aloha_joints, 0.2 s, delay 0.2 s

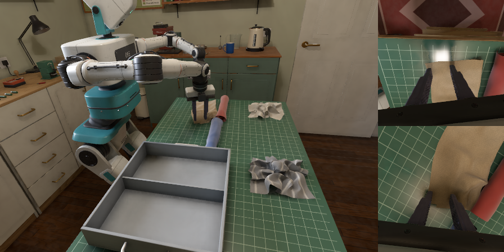R joints 96 14 -106 85 -75 67 -42, 466 12 24, -5 18 -98, 95 32 2, 41. L joints 94 60 -103 109 96 -72 -36, 434 243 26, 1 -19 -98, 99 12 -1, 42. Torso joints 296. Base. Camera 589 -904 508, -17 85 -50, 98 17 -5
[1.642, 1.052, -1.789, 1.904, 1.673, -1.262, -0.631, 0.33, 1.683, 0.252, -1.857, 1.483, -1.316, 1.171, -0.733, 0.32, 0.296, 0.000, 0.000, 0.000]

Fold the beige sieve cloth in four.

[1.634, 1.092, -1.811, 1.877, 1.734, -1.180, -0.756, 0.33, 1.640, 0.299, -1.828, 1.472, -1.287, 1.133, -0.801, 0.32, 0.294, 0.000, 0.000, 0.000]
